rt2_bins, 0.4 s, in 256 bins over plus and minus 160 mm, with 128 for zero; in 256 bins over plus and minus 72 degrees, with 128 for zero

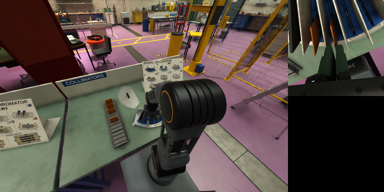R 325 -80 101, 0 0 -100, -39 -92 0, 5. Base. Camera 13 130 675, 63 -32 -71, -45 -89 0

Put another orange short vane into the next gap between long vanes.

0 154 178 142 129 127 98 211 128 128 128
